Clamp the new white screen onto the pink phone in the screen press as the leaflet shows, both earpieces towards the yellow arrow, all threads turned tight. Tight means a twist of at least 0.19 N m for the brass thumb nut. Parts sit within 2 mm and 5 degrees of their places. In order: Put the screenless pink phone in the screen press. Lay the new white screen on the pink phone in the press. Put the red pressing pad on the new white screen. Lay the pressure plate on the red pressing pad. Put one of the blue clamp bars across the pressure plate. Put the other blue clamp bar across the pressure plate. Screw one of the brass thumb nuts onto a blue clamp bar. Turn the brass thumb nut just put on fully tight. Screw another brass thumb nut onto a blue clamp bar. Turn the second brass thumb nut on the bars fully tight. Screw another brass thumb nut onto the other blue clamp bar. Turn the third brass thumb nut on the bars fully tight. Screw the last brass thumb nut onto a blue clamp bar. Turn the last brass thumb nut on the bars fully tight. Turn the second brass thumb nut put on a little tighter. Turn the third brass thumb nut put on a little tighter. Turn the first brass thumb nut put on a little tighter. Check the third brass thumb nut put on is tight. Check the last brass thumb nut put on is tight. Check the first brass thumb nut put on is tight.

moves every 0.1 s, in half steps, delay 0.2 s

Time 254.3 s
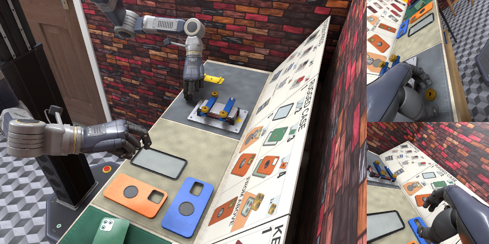C541 R466620367550585515581447525038t515520625i524573625m506573625r490540566l479539559e373622400 L499652470500600500509500600040t515481624i524426625m506426625r490459566l479461559e437606529

Lt500496500i500504500m500504500
Li500504500m500504500
Lt500497500i500504500
Lt500497500i500504500m500504500
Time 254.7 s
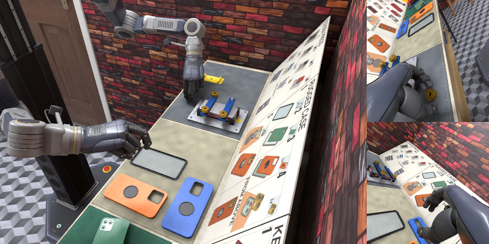C541 R466620367550585515581447525038t515520625i524573625m506573625r490540566l479539559e373622400 L499652470500600500509500600031t515476624i524430625m506430625r490459566l479461559e437606529

Lt500497500i500504500m500504500
Lt500496500i500504500
Lt500499500i500499500m500504500
Lt500498500i500501500m501500500
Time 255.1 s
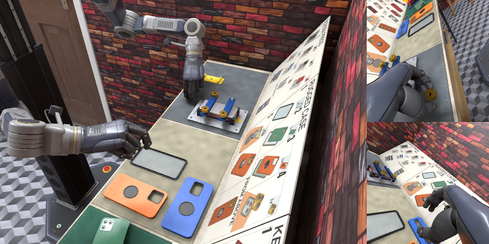C541 R466620367550585515581447525038t515520625i524573625m506573625r490540566l479539559e373622400 L499652470500600500509500600022t515472624i524435625m506436625r490459566l479461559e437606529

Lt500493498i499503499m500502499r500500499l500500499
Lt501489497i499506499m500504498r500500497l500500497
Lt501491498i499504499m500504499l501500497
L498494499i500505499m500504499r500500497
L498482499r500500497l501499498
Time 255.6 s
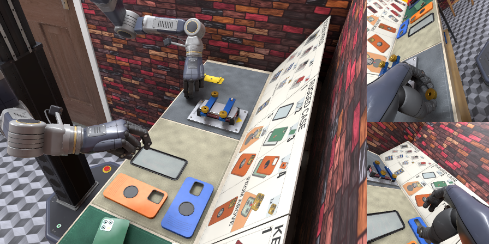C541 R466620367550585515581447525038t515520625i524573625m506573625r490540566l479539559e373622400 L499652470500600500509500600020t515471624i523436625m506437625r490459563l479461557e437606529

L497470500l500500498
L497462500r500500497l500500498
L497466500r500499497l500500498
L498482499
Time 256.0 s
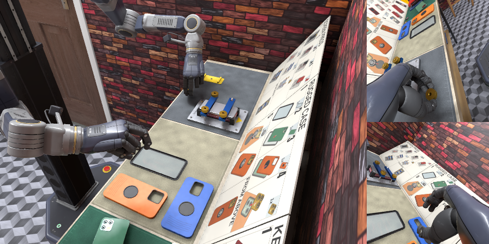C541 R466620367550585515581447525038t515520625i524573625m506573625r490540566l479539559e373622400 L499646470500600500509500600019t515471624i524436625m506437625r490459560l479460555e438605530

Lr500499497l500499498
hold
hold
L497472500r500499499l500499499e509488511
L500444497500498500500
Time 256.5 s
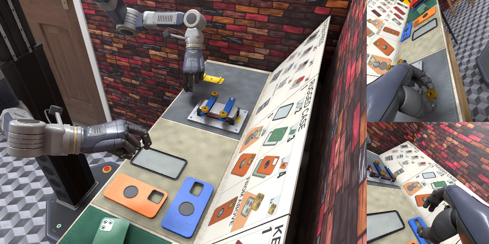C541 R466620367550585515581447525038t515520625i524573625m506573625r490540566l479539559e373622400 L499644470500600500509500600019t515471624i524436625m506437625r490458557l478459552e439604531

L514432488500486500500
L529436479500470500500
L539456471500454500500
L545478468500446500500
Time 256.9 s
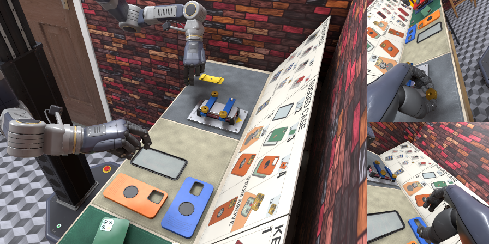C541 R466620367550585515581447525038t515520625i524573625m506573625r490540566l479539559e373622400 L502633469500600500501500600019t515471624i524436625m506437625r490458556l478458551e443601533

L542490468498442499500t501491497i499505498m500504498r499499499e509508487
L538494473498440499500t502489497i499506498m500505498e503512485
L533496477501442498500t502488497i498507498
L530498477501442498500
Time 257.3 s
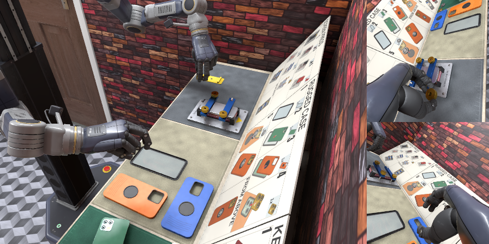C541 R466620366550585515581447525038t515520625i524573625m506573625r490540566l479539559e373623400 L510628463499600500466500594019t515471624i524436625m506437625r490457556l478458551e446602531

L528498478498440499500
L528500478498440499500i499507498
L529500479501442498500
L530500477501442498500
